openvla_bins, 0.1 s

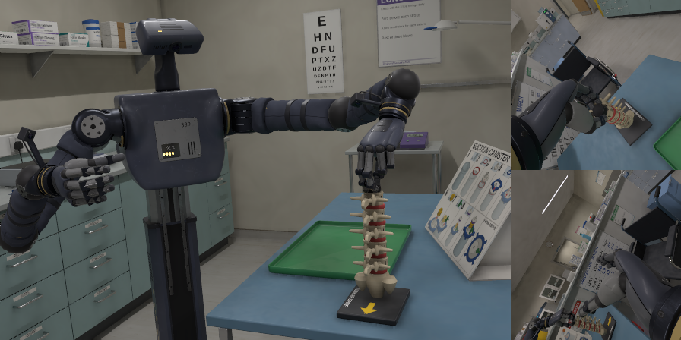R -265 -9 972, 97 -24 -3, 4 26 -97, 96, tips 15 -12 123, 21 106 124, 4 106 125, -13 107 122, -28 104 102. L 245 29 1081, 6 98 17, 66 -17 73, 20, tips 20 -28 124, 23 -65 125, 5 -62 125, -10 -42 57, -22 -42 51. Camera 492, -7 -98 -17

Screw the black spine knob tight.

128 128 128 128 128 128 255 128 128 128 128 128 128 128 128 128 128 128 128 128 128 128 128 128 128 128 128 128 15 131 134 132 129 125 129 128 126 130 128 127 127 128 128 128
